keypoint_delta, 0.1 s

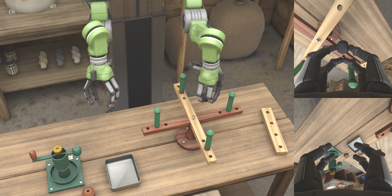R -166 1002 949, 3 94 -34, 92 -16 -35, 55, tips 19 -35 146, 18 36 147, -18 35 146, -18 -35 147. L 238 1022 983, 8 99 -10, 58 3 82, 25, tips 18 20 146, 18 -22 147, -18 -6 142, -18 6 142. Base. Camera 2003, 0 72 69, 100 0 0

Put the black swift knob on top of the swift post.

R500500500504499499496501502t500500500i500500500m500501500r500499500 L479486476492499501525501517t500483494i500525491m500509495r500491496 B500500500
